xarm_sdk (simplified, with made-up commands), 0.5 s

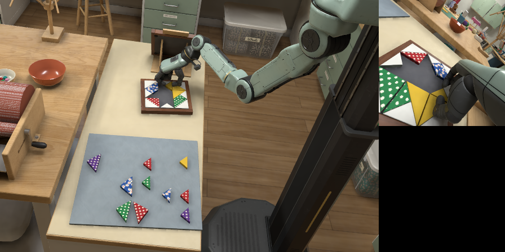R 524 -425 25, 0 0 -100, 100 5 0, 14, tips 22 33 129, 23 78 130, 8 53 81, -13 50 73. Base. Camera 514 1056 1169, -6 -73 -68, -99 -4 13
arm.set_servo_cartesian([523.6, -425.2, 24.8, -179.8, 0.1, 92.6])
arm.set_gripper_position(102)
arm.move_thumb(22.2, 32.6, 129.1)
arm.move_index(23.3, 78.2, 130.4)
arm.move_middle(8.0, 52.7, 81.3)
arm.move_ring(-13.1, 49.7, 72.7)
base.move(0.0, 0.0, 0.0)

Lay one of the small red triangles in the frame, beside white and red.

arm.set_gripper_position(135)
arm.move_thumb(22.5, 30.4, 129.2)
arm.move_index(22.3, 82.0, 130.4)
arm.move_middle(8.0, 52.5, 89.0)
arm.move_ring(-13.1, 48.6, 79.0)
base.move(0.1, 0.0, 0.0)
